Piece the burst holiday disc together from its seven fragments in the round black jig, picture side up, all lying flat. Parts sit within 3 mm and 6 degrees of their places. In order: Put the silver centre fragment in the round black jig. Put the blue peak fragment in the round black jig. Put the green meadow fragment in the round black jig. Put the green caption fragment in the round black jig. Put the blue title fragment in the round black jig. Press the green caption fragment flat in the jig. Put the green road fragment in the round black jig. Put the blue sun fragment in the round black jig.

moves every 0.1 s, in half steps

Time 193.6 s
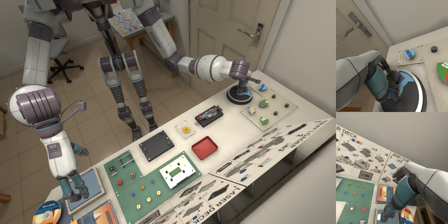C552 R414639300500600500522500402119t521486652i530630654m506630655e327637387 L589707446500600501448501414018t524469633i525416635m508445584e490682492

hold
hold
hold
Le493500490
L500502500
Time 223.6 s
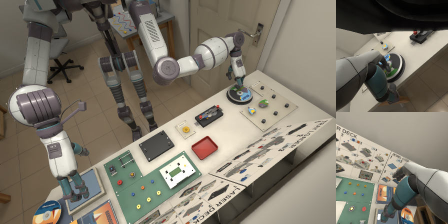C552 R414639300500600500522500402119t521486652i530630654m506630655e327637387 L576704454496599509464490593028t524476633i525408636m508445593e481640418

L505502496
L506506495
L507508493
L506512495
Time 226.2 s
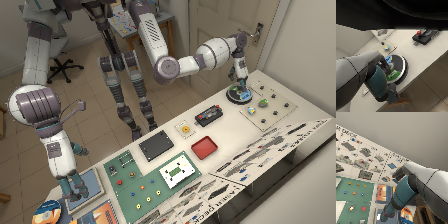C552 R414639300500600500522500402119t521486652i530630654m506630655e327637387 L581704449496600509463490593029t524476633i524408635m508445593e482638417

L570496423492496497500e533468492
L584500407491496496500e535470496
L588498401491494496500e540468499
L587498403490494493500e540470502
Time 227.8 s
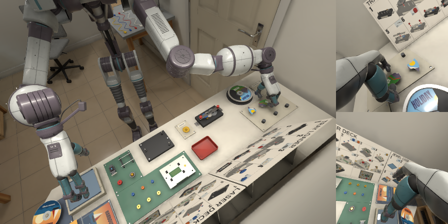C552 R414639300500600500522500402119t521486652i530630654m506630655e327637387 L611707414501600498457502590028t524476633i525409635m508445593e498629419

L500516500
L500516500
L500512500
hold
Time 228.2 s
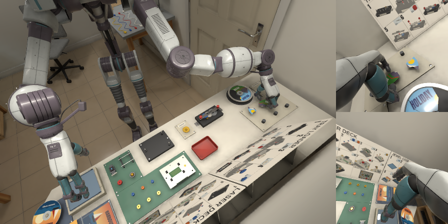C552 R414639300500600500522500402119t521486652i530630654m506630655e327637387 L611710414501600497457503590028t524476633i525409635m508445593e498630420

L500502500
hold
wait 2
Lt500497500i500504500
Lt500494500i501507500
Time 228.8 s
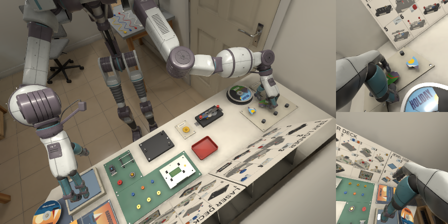C552 R414639300500600500522500402119t521486652i530630654m506630655e327637387 L611710414501600497457503590026t524475633i525411635m508445593e498630420

Lt500491500i501510500
Lt500491500i501505500
Lt500498500i500504500
Lt500503499i500501499
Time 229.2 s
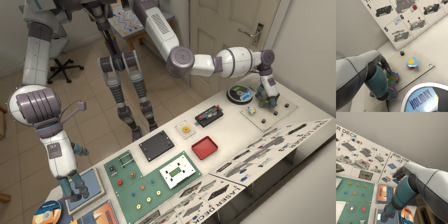C552 R414639300500600500522500402119t521486652i530630654m506630655e327636387 L611710414501600497457503590016t524468633i526416636m508445593e498630420

Lt501502499i501504498m500500497
Lm500501496
Lt500498500i500503500
Lm500500496
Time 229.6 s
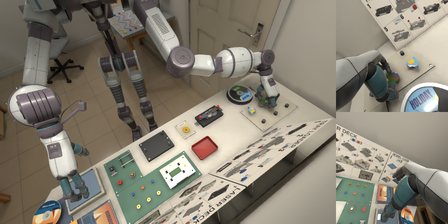C552 R414639300500600500522500402119t521486652i530630654m506630655e327637387 L611710414501600497457503590017t524470633i526418635m508446589e498630420

Lt500497500i500503500m500500496
hold
Lm500500497
hold
hold
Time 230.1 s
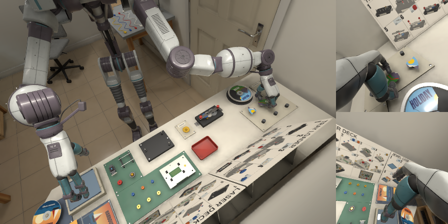C552 R414639300500600500522500402119t521486652i530630654m506630655e327637387 L611709414501600497457503590016t525469634i526418635m508446584e498630420

L500488500
L499472502500498500500e495484487
L483468510500486500500e474480471
L463476520500470500500e446480459
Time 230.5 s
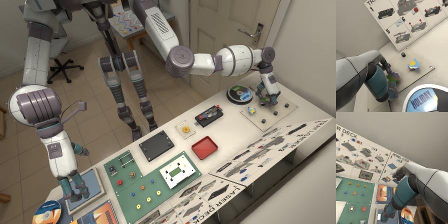C552 R414639300500600500522500402119t521486652i530630654m506630655e327637387 L611706414501600498456503590016t525469634i526418635m508446584e497628417

L438488534502450501500e414482445
L421494544502436501500e394474439
L411500552500428503500e389456435
L410500556502426501500e411408431
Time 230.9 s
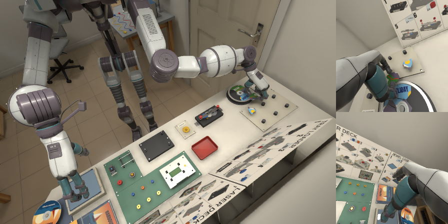C552 R414639300500600500522500402119t521486652i530630654m506630655e327637387 L598704422501600498427502568016t525469634i526418635m508446584e478622406

L413500556502426501500e443358429
L413502553502426504500e470330439
L421510549504436505500e489352460
L436514538504450505500e501388478
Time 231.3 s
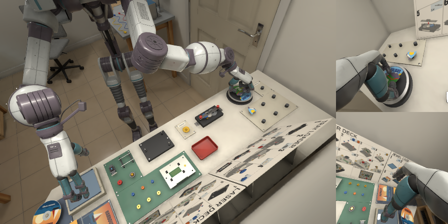C552 R414639300500600500522500402119t521486652i530630654m506630655e327637387 L579704434501600498402502520016t525469634i526418635m508446584e470595395

L459512522505470503500e505432489
L484506508503486502500
L497502500
hold
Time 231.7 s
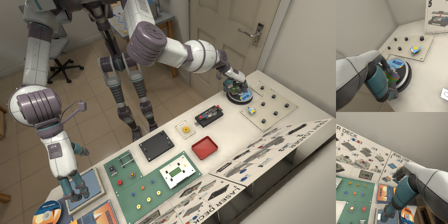C552 R414639300500600500522500402119t521486652i530630654m506630655e327637387 L574705437500600500400500506016t525469634i526418635m508446584e470587393

hold
L497504498503498502500t499499498e512478501
L495506494506494505500e519460501
L496504492e520460502
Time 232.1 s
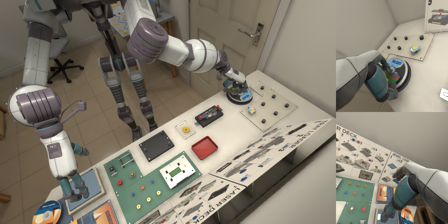C552 R414639300500600500522500402119t521486652i530630654m506630655e327637387 L573706436499600502400499505016t524469633i526418636m508446584e472583394

L498508496e518478503
L500508500
L500508500
L500504500
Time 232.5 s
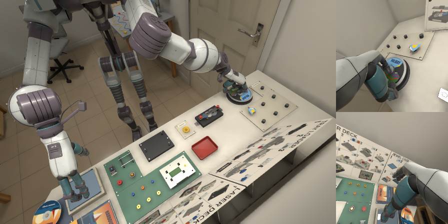C552 R414639300500600500522500402119t521486652i530630654m506630655e327637387 L573707436498600503400498504016t524469633i526418636m508446584e474580394

hold
hold
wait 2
L498502499501498496500e491506499
L500504497500498493500e482512497
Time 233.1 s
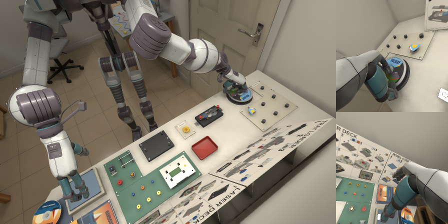C552 R414639300500600500522500402119t521486652i530630654m506630655e327637387 L573707436499600503400499503016t524469633i526418636m508446584e474581394

hold
L500500500
hold
hold
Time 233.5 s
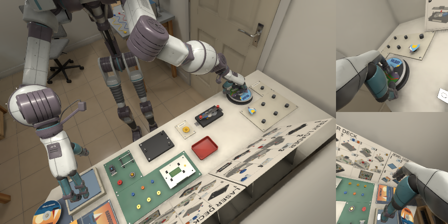C552 R414639300500600500522500402119t521486652i530630654m506630655e327637387 L573708436501600503400501503016t524469633i526418636m508446584e472582394

hold
hold
Lt500499500
Lt500499500i500501500
Lt500501500i500499500
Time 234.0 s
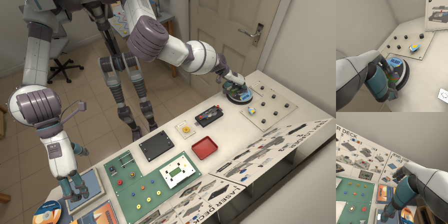C552 R414639300500600500522500402119t521486652i530630654m506630655e327637387 L573708436501600503400501503016t524469633i526418636m508446584e472582394

hold
Lt500502500i500499500
Lt500502500i500498500
Lt500504500i499495500m500500502
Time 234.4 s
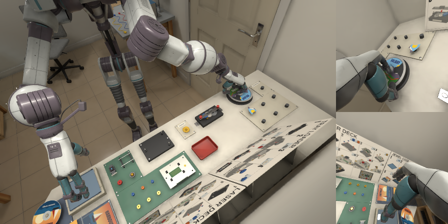C552 R414639300500600500522500402119t521486652i530630654m506630655e327637387 L573708436501600503400501503019t524470633i526416636m508446584e472582394

Li499495500
Lt500502500m500500504
Lt500499500
Li500498499
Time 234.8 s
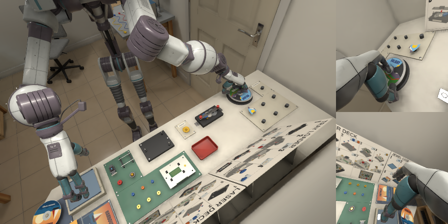C552 R414639300500600500522500402119t521486652i530630654m506630655e327637387 L573708436501600503400501503023t524473633i525412636m508446588e472582394

Lm500500501
hold
hold
L500488500t500502500i499498500m500500501e510476500
L500478500t500503501i499496501m500500503e519458501
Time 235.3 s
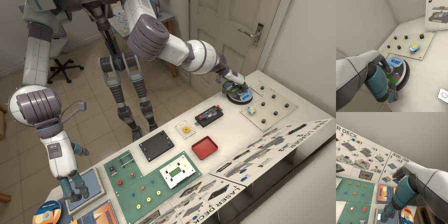C552 R414639300500600500522500402119t521486652i530630654m506630655e327637387 L573706436501600503400501503024t524473633i525410635m508446589e473581394

L503474495501514498500i500497500m500500503e513470502
L505482489501530498500i500499500m500500503e503504502
L511492481500550500500
L515496472500564500500
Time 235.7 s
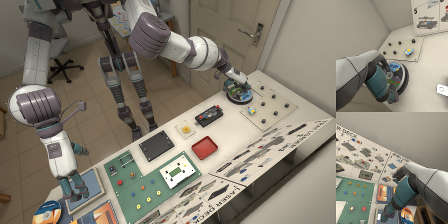C552 R414639300500600500522500402119t521486652i530630654m506630655e327637387 L574703434502600503402502521027t524475634i525408635m508446592e474580394

L518500468500576500500e519566511
L518500464498582499500e533564519
L518500464497584500500e546560525
L518500464499584502500e551560529
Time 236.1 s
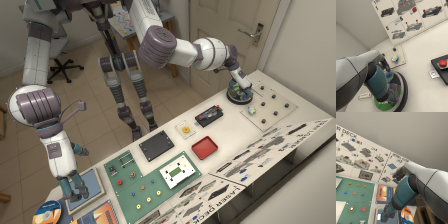C552 R414639300500600500522500402119t521486652i530630654m506630655e327637387 L578703426503600501433501574027t524475634i525408635m508446592e479593397

L518500464499584502500e554556531
L518502464499584502500e559554535
L518502464498586503500e559552538
L518502464498586503500e558550539
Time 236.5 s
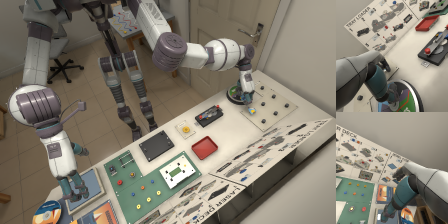C552 R414639300500600500522500402119t521486652i530630654m506630655e327637387 L581703419503600499478501597027t524475634i525408635m508446592e489603403

L517500466499584502500e556548542
L517500463499584502500e553542543
L517500463499584502500e553540546
L516502464500584503500e555538547
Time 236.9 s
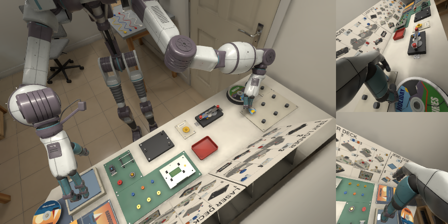C552 R414639300500600500522500402119t521486652i530630654m506630655e327636387 L585703411501600498535502593027t524475634i525408635m508446592e499612411

L516502464500584503500e553534546
L516500464500582503500e553526546
L513502468500578503500e551522546
L512502469500572500500e548514542
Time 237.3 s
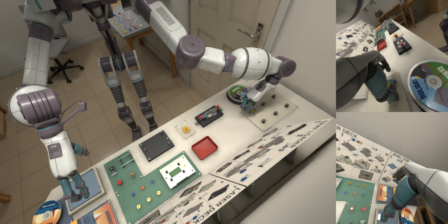C552 R414639300500600500522500402119t521486652i530630654m506630655e327637387 L588703404498600499584503554027t524475634i525408635m508446592e509618420

L510504475500558500500
L507510483500542500500
L504508491500522500500
hold
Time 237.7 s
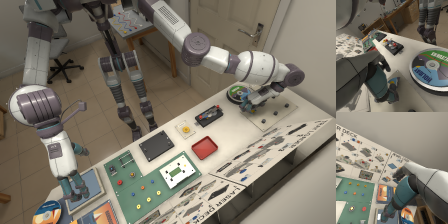C552 R414639300500600500522500402119t521486652i530630654m506630655e327637387 L589705400497600500595503530027t524475634i525408635m508446592e516620426

L500498500498500499500
hold
hold
L507504500
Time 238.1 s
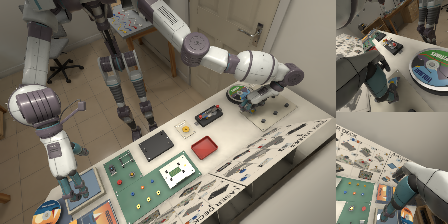C552 R414639300500600500522500402119t521486652i530630654m506630655e327637387 L589705400498600499595502530027t524475634i525408635m508446592e516620426

L513508499
L512514501
L506516499
L502518501
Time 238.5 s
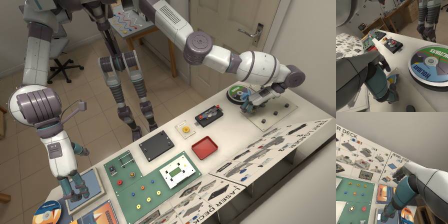C552 R414639300500600500522500402119t521486652i530630654m506630655e327637387 L591707400497600499595503530027t524475634i525408635m508446592e519620429

L500516500
L500512500500500500500
hold
hold
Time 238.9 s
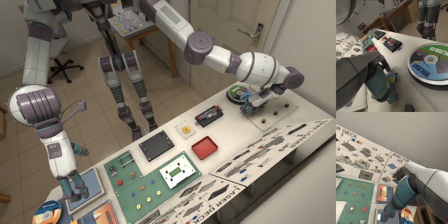C552 R414639300500600500522500402119t521486652i530630654m506630655e327637387 L591709400497600499595503530027t524475634i525408635m508446592e520621430

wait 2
Lt500496499i500503500
Lt501492499i501507500
Lt500489500i501509501
Lt500495500i500504500
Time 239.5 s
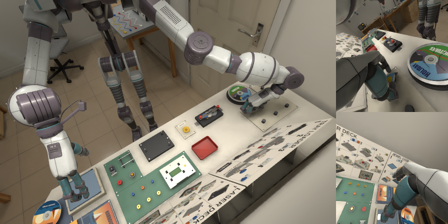C552 R414639300500600500522500402119t521486652i530630654m506630655e327637387 L591709400498600499595503530018t524468633i525414635m508446592e520621430

Lt500501500m500500499
Lt500501499i500501499m500500497
Lt500499499i500502499m500500496
Lt500497499i500504499m500500496
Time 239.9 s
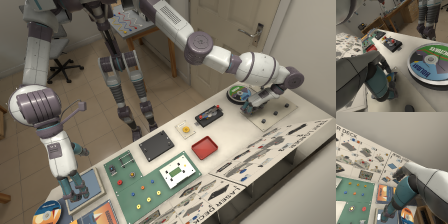C552 R414639300500600500522500402119t521486652i530630654m506630655e327637387 L591709400498600499595503530016t524468633i525415635m508446591e520621430

Lt500499501i500502501m500500503
Lt500500501i500501500m500500504
Lt500498499i500502499m500500501
Lm500500496
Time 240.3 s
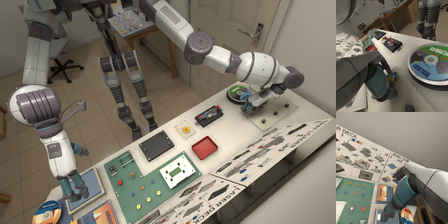C552 R414639300500600500522500402119t521486652i530630654m506630655e327637387 L591709400498600499595503530015t524467633i526417635m508446592e520621430

Lt501497499i501503499
Lm500500496
Lm500500497
L500500500i500503499m500499497
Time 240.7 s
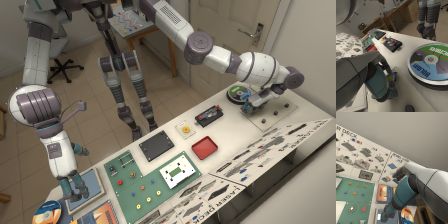C552 R414639300500600500522500402119t521486652i530630654m506630655e327637387 L591709400498600499595503530014t524466633i526417635m508446586e520621430

L500498500
hold
hold
L500496500
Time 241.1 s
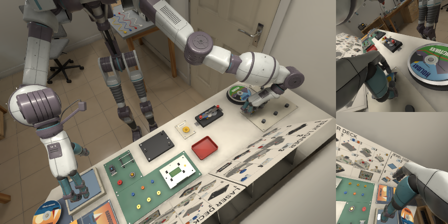C552 R414639300500600500522500402119t521486652i530630654m506630655e327637387 L591709400497600499595503530015t524466633i526417635m508445585e519621430

L500490500
L500486500
L500490500
hold
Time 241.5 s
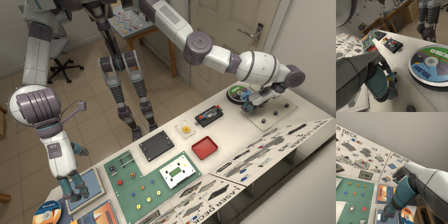C552 R414639300500600500522500402119t521486652i530630654m506630655e327637387 L591707400498600499595503530015t524466633i526417635m508445585e519620429

hold
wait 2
L500490500
L498482503500496500500
L491480516500484500500
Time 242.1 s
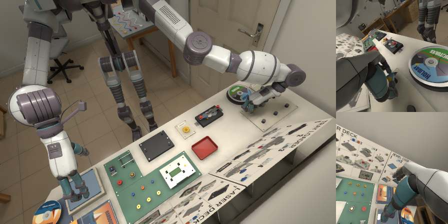C552 R414639300500600500522500402119t521486652i530630654m506630655e327637387 L591705400498600499595503531015t524466633i526417635m508445585e518620428

L483488534498468499500e455498460
L472494556500448497500e436500449
L463496572500432497500e428498446
L459498581500426497500e433490449
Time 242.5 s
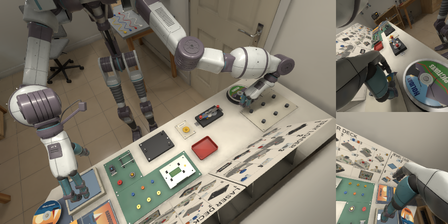C552 R414639300500600500522500402119t521486652i530630654m506630655e327637387 L587703409499600498584502555015t524466633i526417635m508445585e506620419

L459500584501426498500e455458450
L466506572503438500500e482430457
L475510551503454500500e495436472
L487510528503474500500e499468487
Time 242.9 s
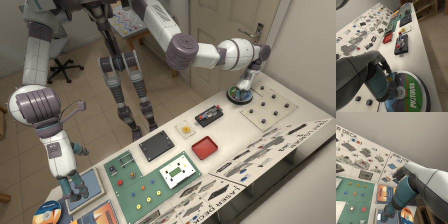C552 R414638300500600500522500402119t521486652i530630654m506630655e327637387 L580704424502600498550501587015t524466633i526417635m508445585e501609411

hold
L500502500
hold
hold
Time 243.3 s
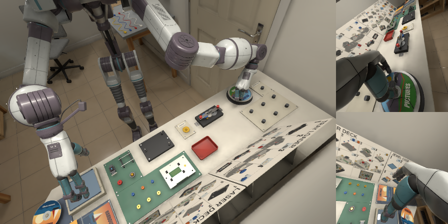C552 R414639300500600500522500402119t521486652i530630654m506630655e327637387 L579705426502600499543499590015t524466633i526417635m508445585e500609410

L497502498502498501500
L495504497503496500500
L495508497503496500500
L498508499
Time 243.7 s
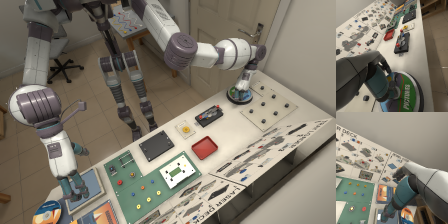C552 R414639300500600500522500402119t521486652i530630654m506630655e327637387 L578705426503600501541498591015t524466633i526417635m508445585e499609409

L500512500
L500512500
hold
hold
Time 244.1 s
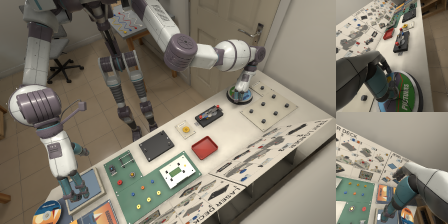C552 R414639300500600500522500402119t521486652i530630654m506630655e327637387 L578708426502600501541498591015t524466633i526417635m508445585e499610410

hold
hold
hold
Lt499497499i500502500
Lt500499500i500501500
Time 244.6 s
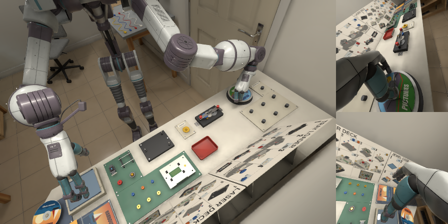C552 R414639300500600500522500402119t521486652i530630654m506630655e327637387 L578708426502600501541498591015t524466633i526417635m508445585e499610410

Lt500501500i500499500
hold
Lt501502500i500498500
hold
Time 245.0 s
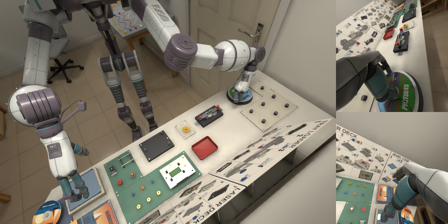C552 R414639300500600500522500402119t521486652i530630654m506630655e327637387 L578708426502600501541498591017t525468633i526416635m508445585e499610410

Lt500504500i499497500m500500503
Li499497500m500501506
Lm500501506
Lm500500504
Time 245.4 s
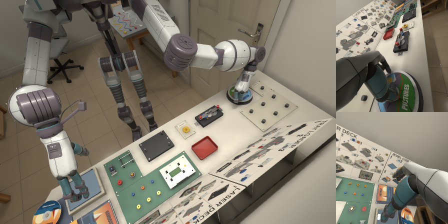C552 R414639300500600500522500402119t521486652i530630654m506630655e327637387 L578708426502600501541498591021t524471633i525413635m508446591e499610410

hold
hold
L500488500t500504500i500496500m500500501
L499476502
L488466513m500500501e494480491
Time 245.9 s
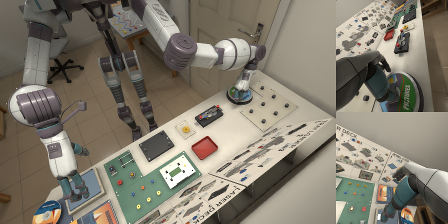C552 R414639300500600500522500402119t521486652i530630654m506630655e327637387 L578705426503600501541498591026t524474633i525410635m508446592e499609409

L472466532m500500501e498460486
L454468551e499450484
L441472566e503444485
L431474576e502448487
